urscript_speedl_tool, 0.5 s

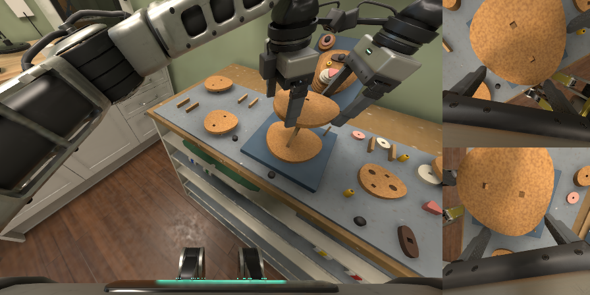R 258 198 293, -20 98 6, 22 -2 98, 99. L 134 196 291, 18 98 2, 13 0 -99, 105. Base. Head 0 50. Camera 351, 0 77 64, 100 0 0

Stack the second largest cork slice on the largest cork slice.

speedl(in_tool([-0.019, -0.007, 0.010, 0.01, -0.02, -0.01]), a=5) # right
rq_move(28) # right
speedl(in_tool([0.011, 0.011, 0.018, 0.00, 0.00, 0.00]), a=5) # left
rq_move(14) # left
set_base([0.000, 0.000, 0.000])
set_head([0.00, 0.00])
